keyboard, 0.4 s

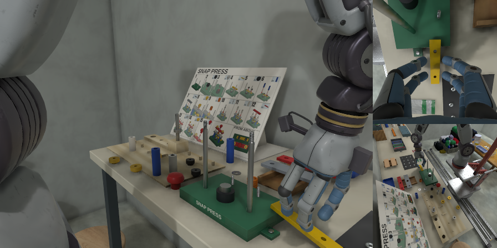R 189 237 388, -13 97 18, 82 0 57, 29, tips 18 -23 146, 18 23 146, -18 23 146, -18 -23 146. Camera 1104, -1 22 97, 100 2 0

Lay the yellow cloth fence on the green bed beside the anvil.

> a1 f21 w2 e1 x1
